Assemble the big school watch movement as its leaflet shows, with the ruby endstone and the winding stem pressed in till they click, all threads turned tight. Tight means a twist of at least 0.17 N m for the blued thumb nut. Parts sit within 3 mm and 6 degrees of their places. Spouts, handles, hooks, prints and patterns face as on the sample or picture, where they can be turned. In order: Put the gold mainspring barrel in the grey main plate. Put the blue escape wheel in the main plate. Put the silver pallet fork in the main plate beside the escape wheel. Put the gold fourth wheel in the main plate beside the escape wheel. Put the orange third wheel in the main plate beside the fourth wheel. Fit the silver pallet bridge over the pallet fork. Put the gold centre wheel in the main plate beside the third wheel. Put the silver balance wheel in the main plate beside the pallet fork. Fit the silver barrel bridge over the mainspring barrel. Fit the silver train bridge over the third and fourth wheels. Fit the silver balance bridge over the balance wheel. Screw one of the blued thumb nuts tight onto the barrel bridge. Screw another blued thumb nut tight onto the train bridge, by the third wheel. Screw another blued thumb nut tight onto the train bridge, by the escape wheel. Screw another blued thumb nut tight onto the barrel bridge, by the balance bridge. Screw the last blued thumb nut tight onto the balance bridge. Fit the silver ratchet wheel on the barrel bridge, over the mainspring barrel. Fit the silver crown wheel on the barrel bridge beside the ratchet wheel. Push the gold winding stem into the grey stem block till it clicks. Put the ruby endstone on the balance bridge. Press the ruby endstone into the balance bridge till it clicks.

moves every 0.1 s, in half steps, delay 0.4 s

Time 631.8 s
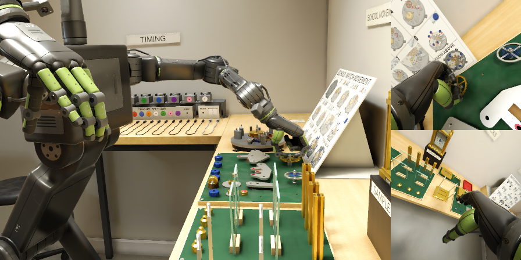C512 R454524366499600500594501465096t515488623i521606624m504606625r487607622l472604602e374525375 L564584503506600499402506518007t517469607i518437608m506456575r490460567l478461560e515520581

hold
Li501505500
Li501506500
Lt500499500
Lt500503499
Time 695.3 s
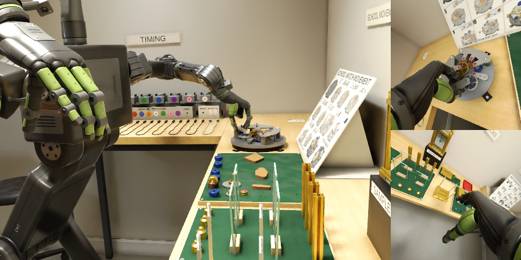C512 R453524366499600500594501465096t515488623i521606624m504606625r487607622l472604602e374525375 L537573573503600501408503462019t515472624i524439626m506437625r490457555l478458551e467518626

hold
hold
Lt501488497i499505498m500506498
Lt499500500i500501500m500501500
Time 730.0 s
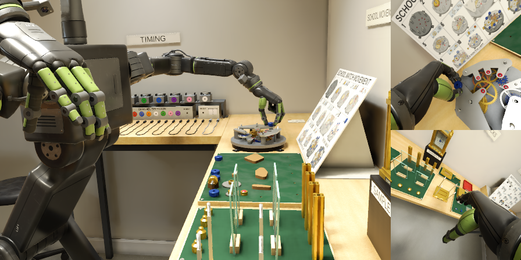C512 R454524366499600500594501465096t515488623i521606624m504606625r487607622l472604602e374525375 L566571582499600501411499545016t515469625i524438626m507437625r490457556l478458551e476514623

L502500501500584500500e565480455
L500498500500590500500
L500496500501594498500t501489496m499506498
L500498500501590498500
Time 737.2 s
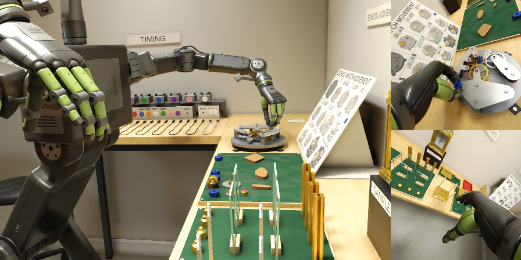C512 R454524366499600500594501465096t515488623i521606624m504606625r487607622l472604602e374525375 L565572582499600501478499597016t516469625i524437625m506438626r490457556l478458551e491510613

L497496500502506501500
hold
hold
L498498499500490500500t498491498i499504499m500505499
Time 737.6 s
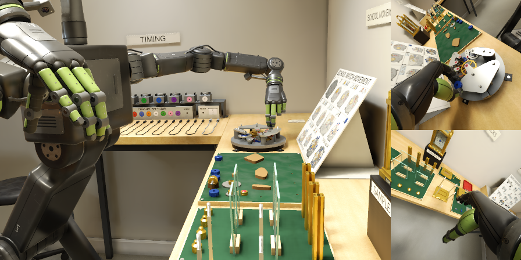C512 R454524366499600500594501465096t515488623i521606624m504606625r487607622l472604602e374525375 L566572582499600500522500598016t516469625i524437625m506438626r490457556l478458551e502511602

L498498499500474500500t499497499i500502499m500502499
L499498502500446500500t500501500i500499500m500499500
L499498502500422500500t501503500i500496500m500497500
L499498502500412500500t501503500i500496500m500496500
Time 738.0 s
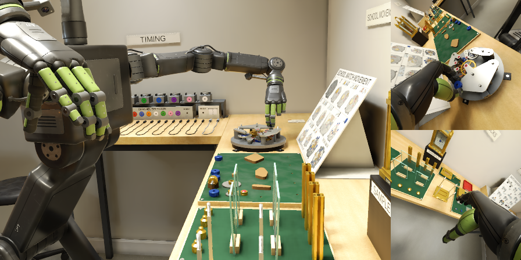C512 R454524366499600500594501465096t515488623i521606624m504606625r487607622l472604602e374525375 L566572582499600501522500597016t516469625i524437625m506438626r490457556l478458551e503511602

L497498500500412500500
L497498500498418499500i500500501r500501502l500501501
L498496499498420499500r500502504l500501504
L500496497498422499500i500501500r500503505l501502506
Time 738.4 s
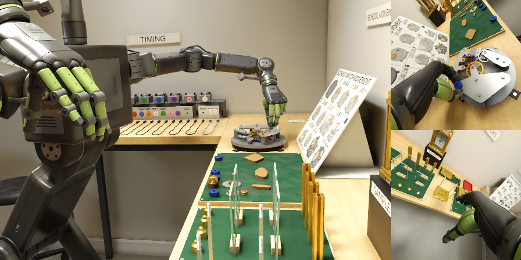C512 R454524366499600500594501465096t515488623i521606624m504606625r487607622l472604602e374525375 L566572582499600501478498597022t515472625i524435625m506435626r490457556l478458551e493511611

L498498499500426500500t499500500m500501500r500501506
L499500502499426502500l500500502
L500500500499426502500r500499503l500500502
L500498500500426500500r500500502
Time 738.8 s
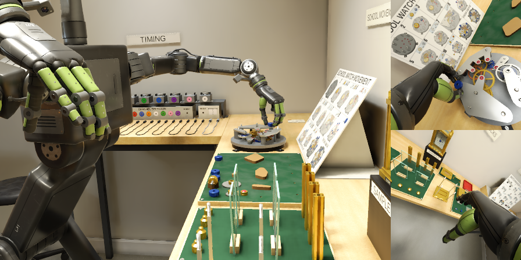C512 R454524366499600500594501465096t515488623i521606624m504606625r487607622l472604602e374525375 L566572582500600501421499561025t516473625i524434626m506433626r490459560l478460554e477514622

L500498500501422498500r500500502
L500498500500416500500l501500501
Re500498500 L500498500500408500500r500501501l501500501e551478472
L502498501500400500500
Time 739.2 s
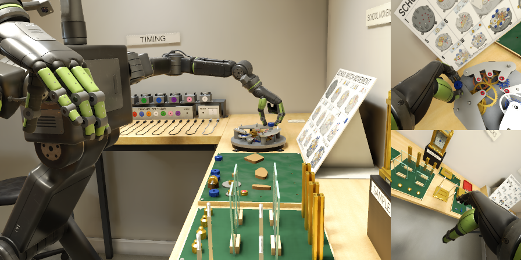C512 R454524366499600500594501465096t515488623i521606624m504606625r487607622l472604602e374525375 L566572582499600501401499511024t515473625i524434625m506434626r490459564l478460558e476514623

L502496501500394500500l500500501
L500500500502394501500e581476435
L500500500502394501500
L499498502499392502500e570482426
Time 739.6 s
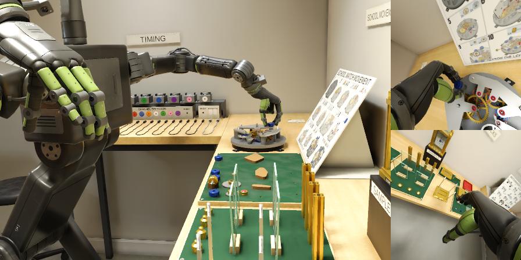C512 R454524366499600500594501465096t515488623i521606624m504606625r487607622l472604602e374525375 L566571582501600500416501446024t515473625i524434625m506434626r490460566l479461559e485511617

L499500502499394502500
L499496502502394501500
L497498500499394502500
L497500500499396502500
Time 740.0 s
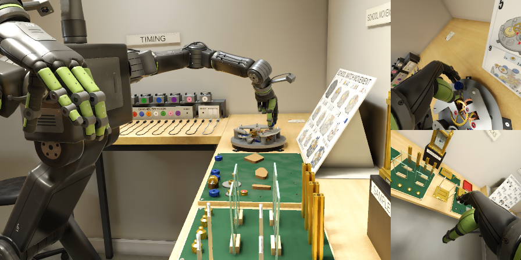C512 R454524366499600500594501465096t515488623i521606624m504606625r487607622l472604602e374525376 L566571582501600501470501405024t515473625i524434625m506434626r490460566l479461559e498507607

L499500502500396500500e536512434
L499498502500402500500e529504436
L499496502500436500500
L497496503500476500500
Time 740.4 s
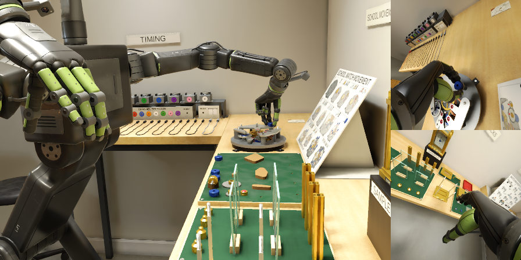C512 R454524366499600500594501465096t515488623i521606624m504606625r487607622l472604602e374525375 L566572582500600501556501417024t515473625i524434625m506434626r490460566l479461559e511509589

L497498503
hold
hold
hold
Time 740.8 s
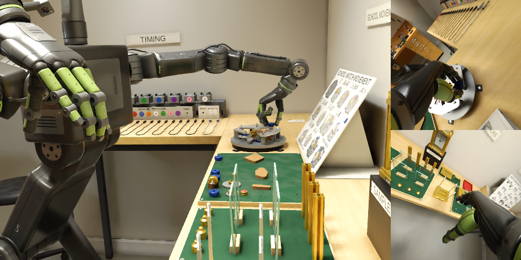C512 R454524366499600500594501465096t515488623i521606624m504606625r487607622l472604602e374525375 L566572582499600501588502452024t515473625i524434625m506434626r490460566l479461559e516510580

Lt500493499i500504500m500506499
L499498502500502500500
L499498502500508500500t500494500i500505500m500506500
L499498502500520500500t501500500i500505500m499500500
L497498503500554497500t501496499i499502500m500502499
L499498502498586499500t500491497i499503499m500504498r500499498l500500498e474466548
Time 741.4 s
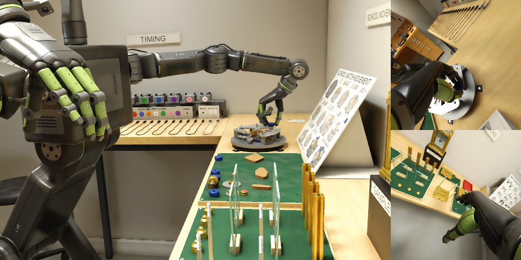C512 R454524366499600500594501465096t515488623i521606624m504606625r487607622l472604602e374525375 L566572582499600501588501452022t515472625i524435625m506435626r490460566l479461559e516510580

L499498502500602500500t500488496i499503498m500505497r500500497l501500497
L499498502500606500500i499504498m500505498r500500497
L499498502500606500500t499488497i499505498m500506498r500500497l501499498
L499498502501604498500t499489497i499505499r500500497l501500498e451494566
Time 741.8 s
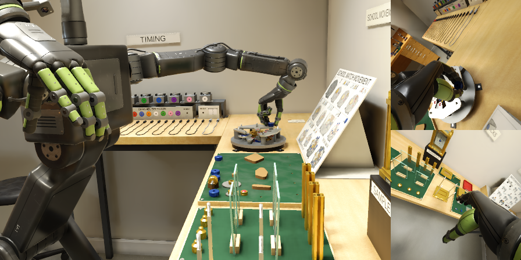C512 R454524366499600500594501465096t515488623i521606624m504606625r487607622l472604602e374525375 L566572582500600501576501435018t516471625i524438626m506437626r490460566l479461559e514509584

L497498500501604498500l500500498
L497498500500604500500r500500497l500500498
L499498502500606500500
L499498502500604500500r500499497l500499498
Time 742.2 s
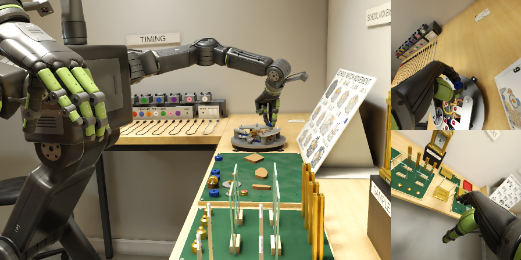C512 R454524366499600500594501465096t515488623i521606624m504606625r487607622l472604602e374525375 L566572582500600501509501400017t516470624i524438625m506438625r490460562l479460556e506504597

L499498502498604499500
L499498502498604499500
L499498502500594500500r500499499l500499498
L499498502500586500500
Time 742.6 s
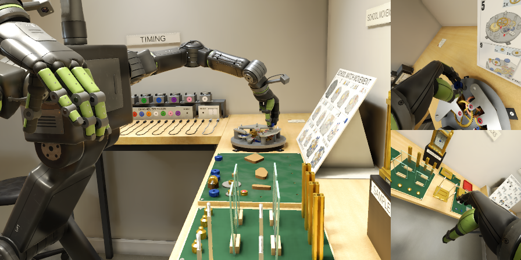C512 R454524366499600500594501465096t515488623i521606624m504606625r487607622l472604602e374525375 L566571582500600501428501431016t515470624i524438625m506438625r490460559l479460554e488508615

L499498502497580500500
L499498502497574500500t499489497r499499499
L499498502500572500500
L499498502500572500500
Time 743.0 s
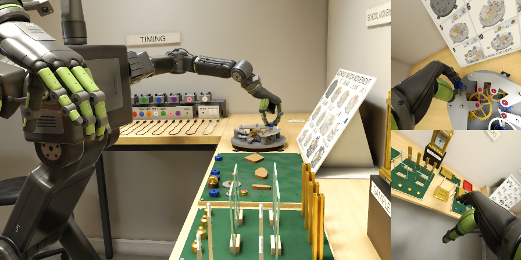C512 R454524366499600500594501465096t515488623i521606624m504606625r487607622l472604602e374525375 L566571582500600502401500489016t515470624i524438626m506438626r490459557l478459552e478513622

L499498502500574500500
L499498502500576500500
L500498503500580500500e553480466
L502498501500584500500
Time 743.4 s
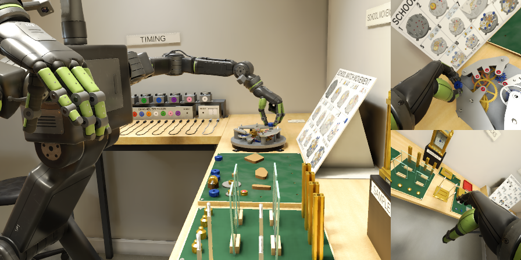C512 R454524366499600500594501465096t515488623i521606624m504606625r487607622l472604602e374525375 L566572582499600501414499551016t515469624i524438626m506438626r490458556l478458551e477514622

L500498500500588500500
L499498502500594500500
L499498502501592498500
L498498499500558500500
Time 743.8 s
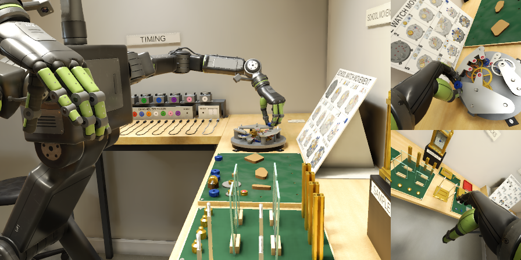C512 R454524366499600500594501465096t515488623i521606624m504606625r487607622l472604602e374525375 L566572582499600501456498590016t515469624i524438626m506438626r490458556l478458551e488510616

L498498499500522500500t498490497i499506498m500507497r500499500
hold
hold
L499498502502490501500t498493498i499503499m500504498
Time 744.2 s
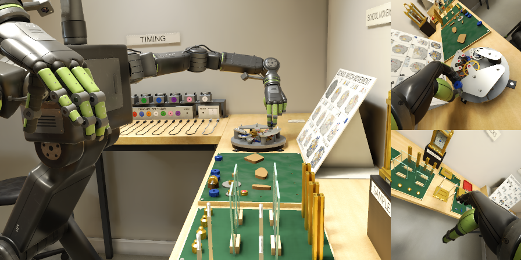C512 R454524366499600500594501465096t515488623i521606624m504606625r487607622l472604602e374525375 L566572582499600501519499598016t515469624i524438626m506438626r490458556l478458551e502511603

L499496502502476501500t500498500i500501500m500501500
L499496502500446500500t501501500i500499500m500499500
L499498502500420500500t501503500i500497500m500497500
L497498503500412500500i500497500
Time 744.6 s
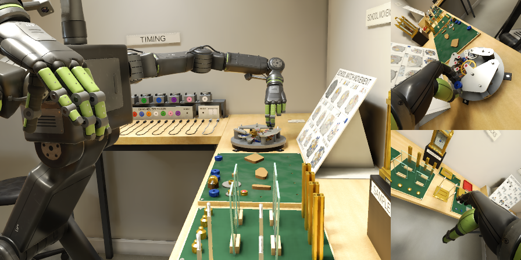C512 R454524366499600500594501465096t515488623i521606624m504606625r487607622l472604602e374525375 L565572582499600501522500597016t515470624i524438625m507438625r490457556l478458551e502511603

L499498502498414499500
L498498499498416499500i500499500
L498496499500420500500
L498496499500424500500m500499500r500501501l500500501
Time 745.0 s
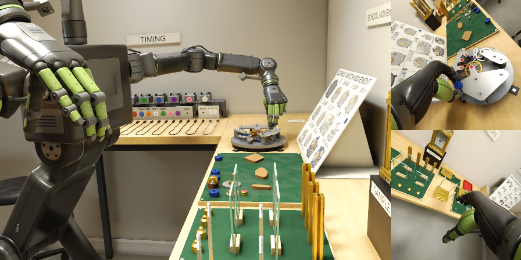C512 R454524366499600500594501465096t515488623i521606624m504606625r487607622l472604602e374525375 L566572582499600501485498599020t515471624i524436626m507436626r490457556l478458551e493511612

L498498499498426499500r500502503l500502504
L498500499500426500500r500501503l500501503
L500500500499426502500r500501506l501502505
L502498501500424500500m499500500l501500503
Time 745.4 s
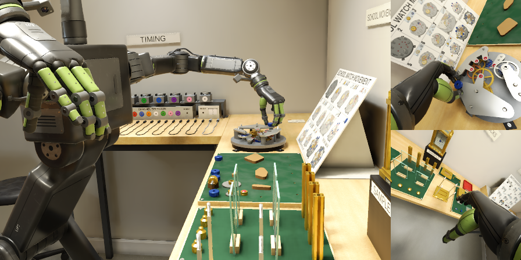C512 R454524366499600500594501465096t515488623i521606624m504606625r487607622l472604602e374525375 L566572582499600501425498566024t515473624i524434626m507434626r490457556l478458551e478513622

L502498501500420500500r500500504l500500503
L500498500500418500500r500500502l500500502
Re501500498 L500500500500410500500r500500502e548480472
L500498500500400500500l501500501
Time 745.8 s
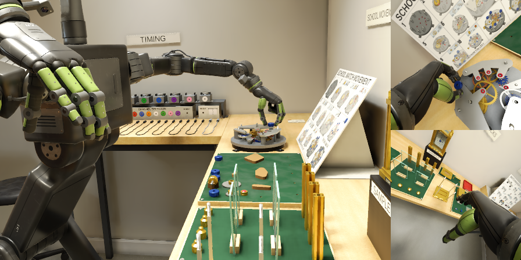C512 R454524366499600500594501465096t515488623i521606624m504606625r487607622l472604602e374525375 L566572582499600501403499525024t515473624i524434626m507433626r490459560l478460554e475514623

L500494503500394500500r500500502l501500501
L499500502502394501500
L500500500502394501500
L500500500500394503500l500501501e569484427
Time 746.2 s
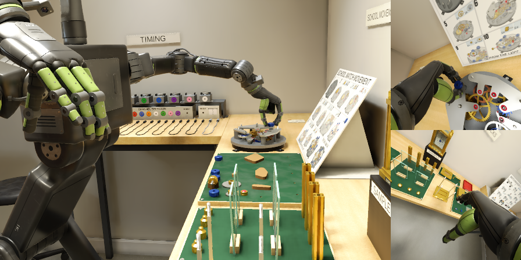C512 R454524366499600500594501465096t515488623i521606624m504606625r487607622l472604602e374525375 L566572582500600500407500463024t515473624i524434626m506433626r490459564l478460558e482512620

L499498502499392502500
L499498502500394500500
L497500500500394503500
L497498500499394502500e541512433
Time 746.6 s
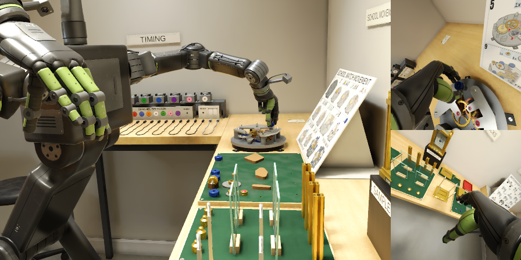C512 R454524366499600500594501465096t515488623i521606624m504606625r487607622l472604602e374525375 L566571582501600501460501408024t515473624i524434626m506433626r490459566l479460559e497508608

L497498500500396500500e537504432
L499498502500400500500
L500498503500436500500e518508455
L497498503500476500500
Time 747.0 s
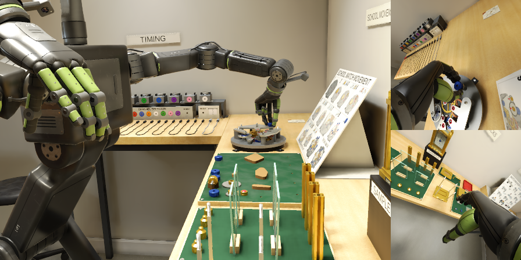C512 R454524366499600500594501465096t515488623i521606624m504606625r487607622l472604602e374525375 L566572582500600501547501412025t515473624i524434626m506433626r490459566l478461560e511509589

hold
L497498503
Lt500495500i500506500m500506500
hold
